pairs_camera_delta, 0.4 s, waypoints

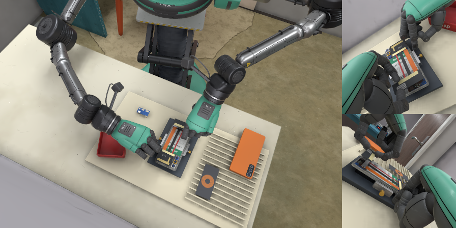R -47 101 721, 45 58 68, 78 12 -61, 0, tips 21 44 81, 17 47 124, 6 44 74, -10 40 67, -23 39 60. L 52 42 727, -17 38 91, 42 -80 42, 6, tips 18 -31 107, 18 -60 109, 6 -44 67, -10 -41 59, -21 -40 54. Base. Camera 720, 2 -43 -90

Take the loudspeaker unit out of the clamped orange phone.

R: position x=-1 y=+4 z=+8 rotation rx=+0.2 ry=-0.3 rz=+0.5 thumb thumb_x=+0 thumb_y=+0 thumb_z=+0 index index_x=+0 index_y=-4 index_z=-2 middle middle_x=+0 middle_y=+0 middle_z=+0 ring ring_x=+0 ring_y=+0 ring_z=+0 little little_x=+0 little_y=+0 little_z=+0 | L: position x=+5 y=+2 z=-6 rotation rx=+0.0 ry=-0.7 rz=-1.4 grip=-6 thumb thumb_x=+0 thumb_y=-4 thumb_z=-2 index index_x=+1 index_y=+6 index_z=-3 middle middle_x=+0 middle_y=+0 middle_z=+1 ring ring_x=+0 ring_y=+0 ring_z=+0 little little_x=+0 little_y=+0 little_z=+1 | base forward=+0 left=-1 turn_left=+0.0
